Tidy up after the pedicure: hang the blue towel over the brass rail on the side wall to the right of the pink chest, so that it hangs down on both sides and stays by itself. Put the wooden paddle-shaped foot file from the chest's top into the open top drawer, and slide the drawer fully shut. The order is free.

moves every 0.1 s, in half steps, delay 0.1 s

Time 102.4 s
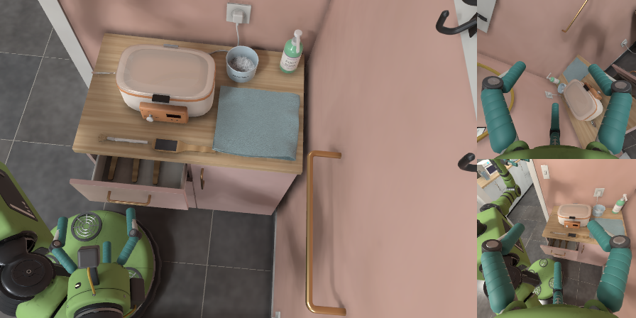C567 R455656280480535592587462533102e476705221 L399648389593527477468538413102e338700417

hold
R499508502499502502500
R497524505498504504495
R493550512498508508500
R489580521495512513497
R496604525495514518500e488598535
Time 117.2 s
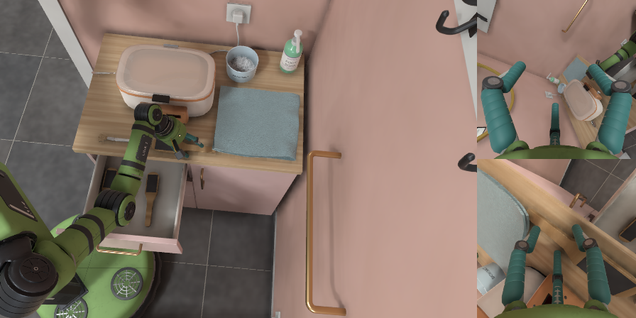C567 R481789375550587495449525418059e436746310 L398648389594527478468538413102e338700417

hold
hold
hold
hold
R500502500500500500491
R500502500500500500460
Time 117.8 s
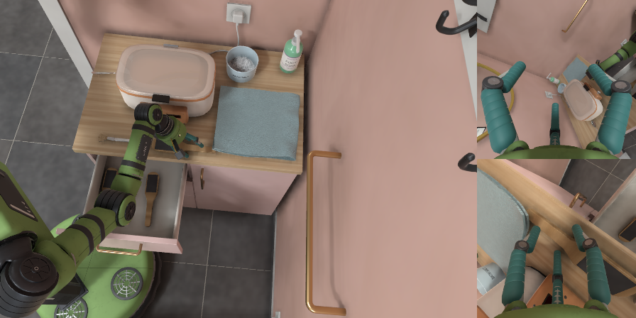C567 R481789375549587495448525418059e436746310 L399648389593527478468538413102e338700417

R500502500500498500460
R500502500500498500490
R500502500500500500490
R500502500500500500490
R495498497
R487492495
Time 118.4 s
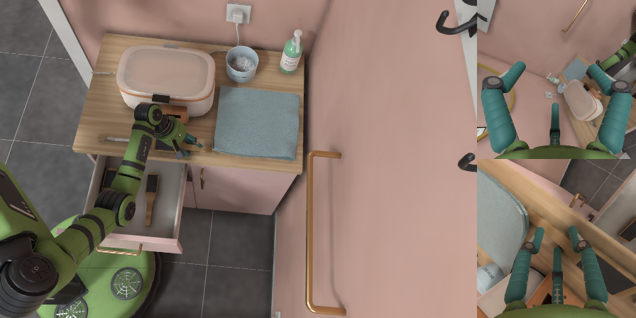C567 R481789375549587496449525418046e436746310 L399648389593527478468538413102e338700417

R476480494e498508492
R471468491e505506491
R469454481e509510484
R473448470
R483458473
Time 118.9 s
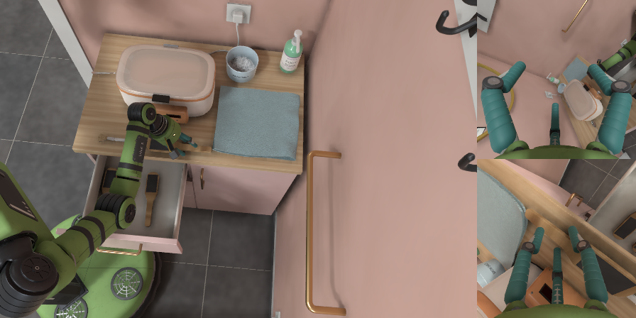C567 R476784373550587496449525418046e436748307 L399648390593527478468538413102e338701417

hold
R497492494
hold
hold
hold
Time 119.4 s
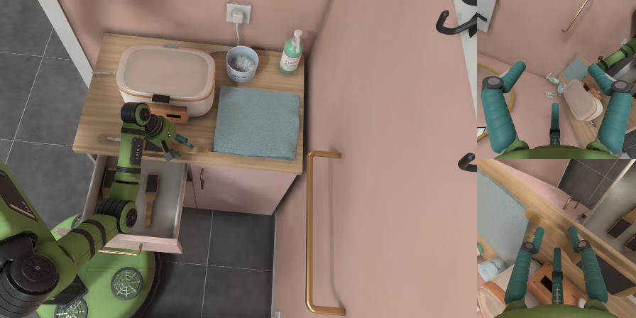C567 R475780370549587496449525418046e436749306 L399648389593527477468538413102e338700417

R497500496500496500500
R496500491500488500500
R491502479500478500500
R488502471500468500500
R483502464500460500500
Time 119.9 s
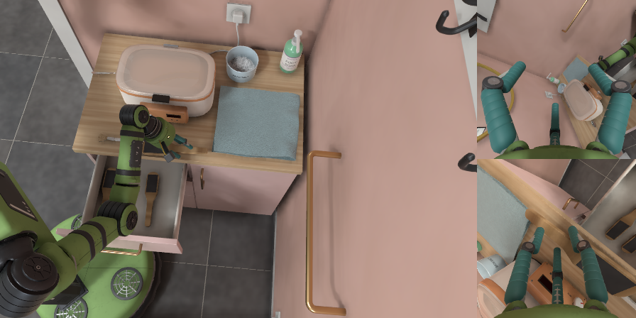C567 R474780369550587498454525415046e437751304 L399648390593527477468538413102e338700417

R481502463500454500500
R480502462500454500500
R480502462498452499500
R479502459498454499500
R479502459498452499500
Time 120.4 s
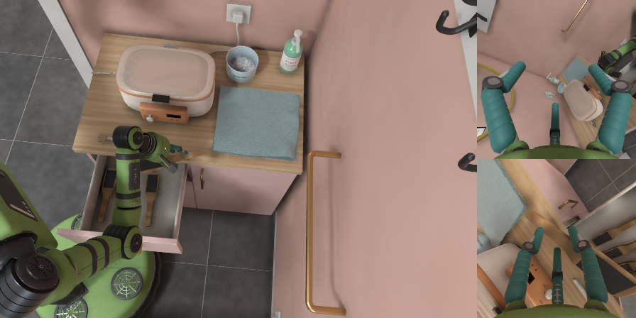C567 R470780360548586516486525404046e441760286 L399648390593527477468538413102e338701417

R479502459499452502500
R479502459499452502500
R479502459499454502500
R479500459500454500500
R479502459500452500500e516502424
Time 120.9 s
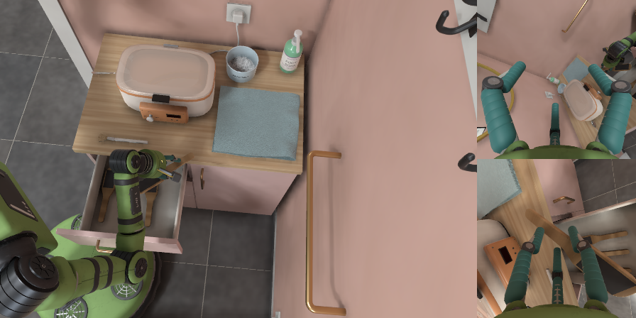C567 R466780353540587529516525404046e444762273 L399648389593527477468538413102e338701417

R478504461500452500500
R479512464500452500500
R479524468500454500500
R482542474500454500500
R484558480499452502500
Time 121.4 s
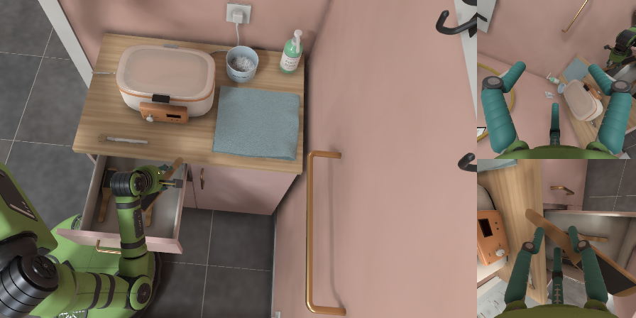C567 R461782345528586541547525415046e448761257 L399648389593527477468538413102e338701417

R486570484499454502500
R487578486500456500500
R489588492502464501500e497494460
R490602497502472501500e486502475
R494614506500484500500e478512495
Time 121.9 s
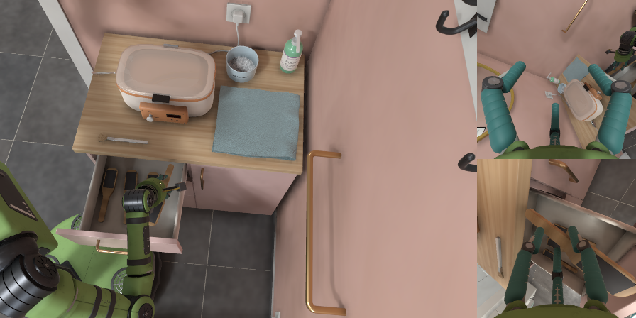C567 R458799341512587548573525436046e450759244 L399648389593527478468538413102e338700417

R499624518500492500500e474520515
R500628530e469524536
R503628536e470526552
R502624535e472522557
R503620529e473520558
